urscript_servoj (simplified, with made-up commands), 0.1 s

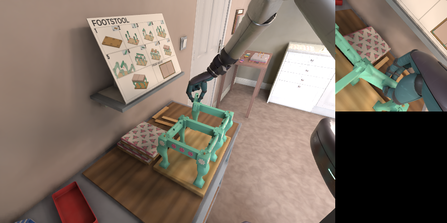R joints 13 52 -39 95 -90 -54 72, 530 -265 279, -1 6 -100, 99 14 0, 12, tips 15 32 124, 24 59 125, 7 59 125, -10 43 56, -22 42 51. Torso joints 867. Base. Camera 408 422 659, 30 -78 -55, -93 -36 1
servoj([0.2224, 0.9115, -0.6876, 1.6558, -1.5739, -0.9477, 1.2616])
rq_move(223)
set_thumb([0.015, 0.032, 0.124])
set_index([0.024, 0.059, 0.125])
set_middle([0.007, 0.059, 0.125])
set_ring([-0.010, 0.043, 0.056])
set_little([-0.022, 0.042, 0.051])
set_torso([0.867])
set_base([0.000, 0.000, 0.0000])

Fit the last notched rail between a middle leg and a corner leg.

servoj([0.1965, 0.9375, -0.6821, 1.6580, -1.4720, -0.8177, 1.3818])
rq_move(255)
set_thumb([0.017, 0.048, 0.119])
set_index([0.023, 0.051, 0.122])
set_middle([0.006, 0.050, 0.121])
set_ring([-0.010, 0.043, 0.055])
